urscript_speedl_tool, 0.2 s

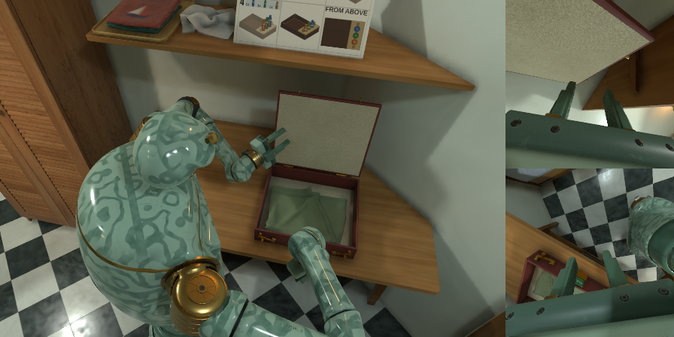R 179 992 464, 17 98 8, -86 18 -48, 41. L 123 875 931, 78 -23 58, -36 -93 11, 44. Base. Camera 1184, 1 75 66, 100 -1 0

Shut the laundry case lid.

speedl(in_tool([0.000, 0.000, 0.000, 0.00, 0.00, 0.00]), a=5) # right
rq_move(161) # right
speedl(in_tool([0.105, 0.074, -0.011, -0.36, -0.24, 0.56]), a=5) # left
rq_move(146) # left
set_base([0.000, 0.000, 0.00])
